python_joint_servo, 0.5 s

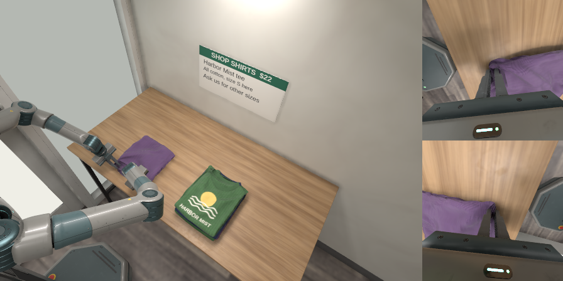R joints 67 28 -109 91 -125 51 -12, 603 -108 20, 21 14 -97, -98 0 -21, 11. L joints 65 29 -106 91 -126 53 -14, 603 109 20, 21 -15 -97, 98 -1 21, 12. Torso joints 936. Base. Camera 224 -799 1319, 53 33 -78, 57 -82 4
right.servo_j([1.171, 0.492, -1.897, 1.593, -2.188, 0.898, -0.211])
right.gripper.move(0.011)
left.servo_j([1.140, 0.503, -1.845, 1.591, -2.193, 0.922, -0.253])
left.gripper.move(0.012)
torso.move(0.936)
base.move(0.000, 0.000, 0.000)

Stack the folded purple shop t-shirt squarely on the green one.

right.servo_j([1.169, 0.481, -1.896, 1.561, -2.169, 0.886, -0.236])
right.gripper.move(0.006)
left.servo_j([1.139, 0.494, -1.842, 1.563, -2.177, 0.915, -0.267])
left.gripper.move(0.005)
